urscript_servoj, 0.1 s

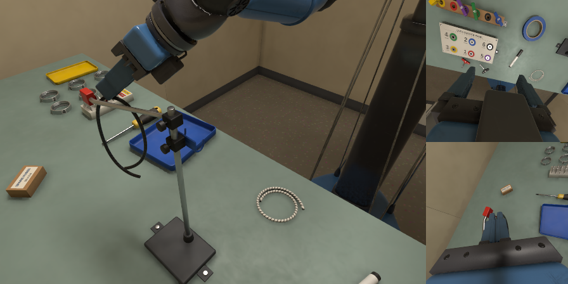R joints -2 36 71 -41 -77 -110, 739 -338 318, 45 -62 -64, -88 -42 -21, 4. L joints 0 49 65 0 -114 0, 682 216 332, 0 0 -100, 0 -100 0, 94. Torso joints 830. Camera 930 24 530, -58 -49 -65, -63 78 -1
servoj([-0.0291, 0.6348, 1.2345, -0.7094, -1.3467, -1.9215]) # right
rq_move(243) # right
servoj([0.0001, 0.8489, 1.1353, 0.0000, -1.9846, -0.0002]) # left
rq_move(0) # left
set_torso([0.830])

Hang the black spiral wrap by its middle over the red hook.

servoj([-0.0291, 0.6356, 1.2363, -0.7092, -1.3485, -1.9231]) # right
rq_move(202) # right
